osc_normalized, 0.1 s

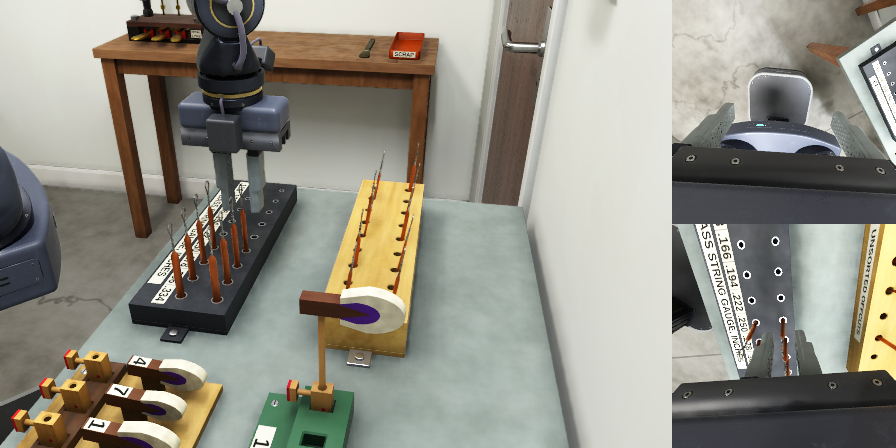R 321 -406 100, 1 0 -100, 65 -76 0, 24. L 378 -5 286, 0 0 -100, 0 -100 0, 110. Camera 23 -953 417, 54 68 -50, 78 -63 0

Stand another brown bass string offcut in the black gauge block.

[0.016, -0.027, 0.121, 0.000, 0.000, 0.000, 0.57, -0.001, 0.002, 0.000, 0.000, 0.000, 0.000, -1.00]
